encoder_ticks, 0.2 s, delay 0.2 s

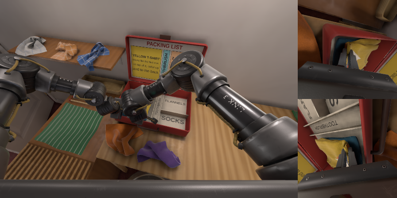R joints 87 -16 -123 90 -70 -31 124, 498 41 64, 50 -4 -86, -83 24 -50, 8. L joints 86 28 -123 112 -38 -40 56, 526 154 64, 46 -18 -87, 85 -20 49, 8. Torso joints 748. Base. Head 0 52. Camera 125 1 687, 62 0 -79, 0 -100 0
3033,1862,647,3067,1252,1696,3463,8,3028,2366,644,3318,1615,1594,2691,8,748,0,0,2048,2049,2639

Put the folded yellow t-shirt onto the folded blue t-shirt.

3032,1865,650,3060,1259,1708,3448,7,3031,2359,645,3310,1601,1609,2701,7,748,0,0,2048,2049,2639
